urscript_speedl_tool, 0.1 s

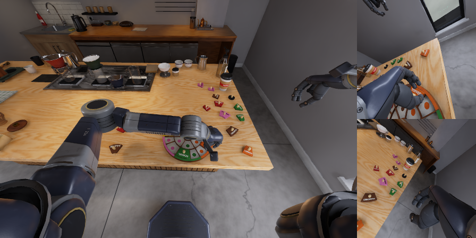R 477 310 357, 0 100 0, 3 0 100, 20, tips 15 29 124, 24 64 125, 6 64 125, -10 40 66, -21 39 60. L 150 510 266, 1 100 3, -91 2 -42, 21, tips 15 -28 125, 24 -65 126, 6 -65 126, -10 -41 66, -21 -39 59. Base. Camera 1530, 0 76 65, 100 0 0

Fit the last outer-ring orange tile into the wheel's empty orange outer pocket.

speedl(in_tool([0.000, 0.000, 0.000, 0.00, 0.00, 0.00]), a=5) # right
rq_move(202) # right
set_thumb([0.000, 0.000, 0.000]) # right
set_index([0.000, 0.000, 0.000]) # right
set_middle([0.000, 0.000, 0.000]) # right
set_ring([0.000, 0.000, 0.000]) # right
set_little([0.000, 0.000, 0.000]) # right
speedl(in_tool([0.099, -0.254, 0.004, -0.05, 0.04, 0.19]), a=5) # left
rq_move(198) # left
set_thumb([0.000, 0.000, 0.000]) # left
set_index([0.000, 0.000, 0.000]) # left
set_middle([0.000, 0.000, 0.000]) # left
set_ring([0.000, 0.000, 0.000]) # left
set_little([0.000, 0.000, 0.000]) # left
set_base([0.000, 0.000, 0.00])
